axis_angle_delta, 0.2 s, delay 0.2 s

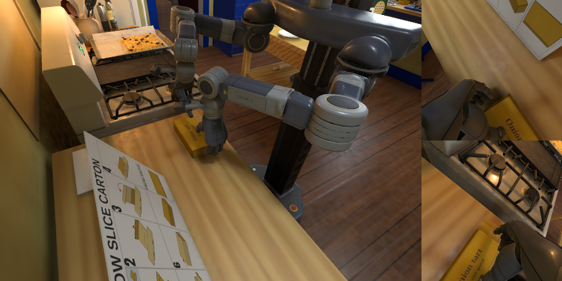R 457 -145 993, 3 44 -90, -6 -90 -44, 71, tips 15 -12 123, 15 104 124, 6 44 74, -10 40 67, -21 39 60. L 469 1 971, -4 -60 -80, -6 -80 60, 59, tips 15 -10 124, 21 -84 126, 4 -84 126, -13 -84 122, -28 -87 109. Base. Camera 756 466 1499, -41 -59 -69, -83 55 2

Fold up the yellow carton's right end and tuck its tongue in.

right position: -0.1 -1.2 -0.3; rotation: -1.00 0.07 0.00 3.2; gripper: 4.7; thumb: 0.0 1.9 -0.3; index: 0.0 -1.3 0.1; middle: 0.0 0.0 0.1; ring: 0.0 0.0 -0.1; little: 0.0 0.0 -0.1
left position: 0.0 0.0 0.0; rotation: -0.73 0.68 0.05 0.1; gripper: 6.0; thumb: 0.0 0.0 0.0; index: 0.0 0.0 0.0; middle: 0.0 0.0 0.0; ring: 0.0 0.0 0.0; little: 0.0 0.0 0.0
base: 0.0 0.0 0.0
